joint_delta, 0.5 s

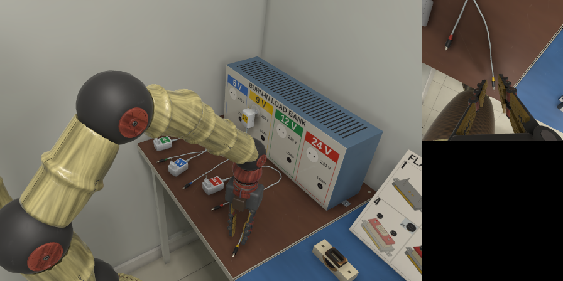R joints 0 -10 47 99 -3 49 158, 459 -9 62, -8 -4 -100, 41 -91 0, 28. Torso joints 149. Base. Camera -22 -417 883, 53 59 -62, 75 -66 1

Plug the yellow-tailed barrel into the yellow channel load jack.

R504504512505499479497500 B500500500
